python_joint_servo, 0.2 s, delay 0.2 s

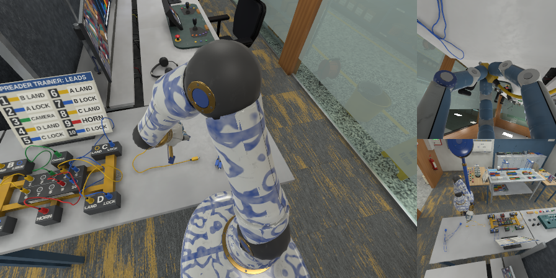R joints -23 22 18 127 -74 47 52, 478 134 990, 55 -36 -75, 64 76 11, 6, tips 0 -7 145, 12 5 146, -12 6 145. Torso joints 571. Base. Camera 11 135 1585, 56 -13 -81, -23 -97 0
arm.servo_j([-0.398, 0.379, 0.314, 2.210, -1.295, 0.829, 0.906])
arm.gripper.move(0.006)
arm.move_thumb(0.000, -0.007, 0.145)
arm.move_index(0.012, 0.005, 0.146)
arm.move_middle(-0.012, 0.006, 0.145)
torso.move(0.571)
base.move(0.000, 0.000, 0.000)

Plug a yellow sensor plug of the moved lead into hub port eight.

arm.servo_j([-0.390, 0.323, 0.294, 2.225, -1.280, 0.787, 1.153])
arm.gripper.move(0.000)
arm.move_thumb(0.000, -0.005, 0.144)
arm.move_index(-0.007, 0.002, 0.135)
arm.move_middle(0.006, 0.002, 0.135)
